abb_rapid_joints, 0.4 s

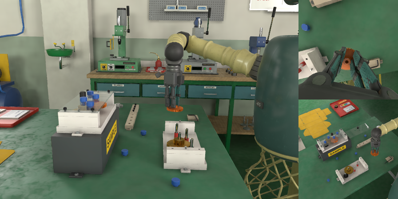R joints 111 49 79 129 104 85 -63, 551 -128 960, -1 0 -100, -62 -78 1, 23. Torso joints 552. Base. Camera 762 1029 1271, -9 -97 -25, -100 9 2
MoveAbsJ [110.9,48.6,78.5,128.8,103.7,85.2,-63.2], vmax, fine, tool0;
g_MoveTo 23.3;
Set_torso [552.2];
Set_base [0.0,0.0,0.0];

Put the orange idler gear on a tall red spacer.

MoveAbsJ [110.8,36.5,80.5,124.7,105.9,83.0,-56.9], vmax, fine, tool0;
g_MoveTo 14.3;
Set_base [-0.1,0.0,0.0];
